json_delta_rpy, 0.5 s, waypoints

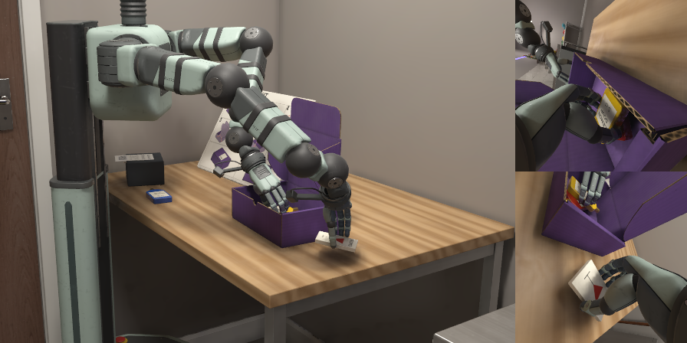R 559 -324 803, 8 0 -100, 18 98 2, 53, tips 13 5 105, 17 71 105, 4 71 106, -10 64 102. L 416 -116 794, 33 14 -93, -45 89 -3, 52, tips 12 -7 104, 18 -72 105, 3 -71 105, -11 -63 101. Base. Camera 471 -1714 1307, -6 97 -25, 100 6 1

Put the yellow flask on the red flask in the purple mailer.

{"right": {"position": {"x": 0.3, "y": 0.1, "z": 0.2}, "grip": 0.48, "thumb": {"thumb_x": 1.2, "thumb_y": 15.1, "thumb_z": -1.0}, "index": {"index_x": 0.3, "index_y": -9.6, "index_z": -0.5}, "middle": {"middle_x": 0.3, "middle_y": -5.1, "middle_z": -0.5}, "ring": {"ring_x": 0.0, "ring_y": -0.2, "ring_z": 0.0}}, "left": {"position": {"x": -0.3, "y": 0.9, "z": 43.4}, "rotation": {"roll": 0.1, "pitch": 0.5, "yaw": 0.0}, "grip": 0.84, "thumb": {"thumb_x": 0.0, "thumb_y": 8.8, "thumb_z": 0.0}, "index": {"index_x": -0.6, "index_y": -8.9, "index_z": 0.0}, "middle": {"middle_x": 0.0, "middle_y": -8.9, "middle_z": 0.0}, "ring": {"ring_x": 0.0, "ring_y": -13.9, "ring_z": 0.9}}, "base": {"forward": 0.1, "left": -0.2, "turn_left": 0.0}}
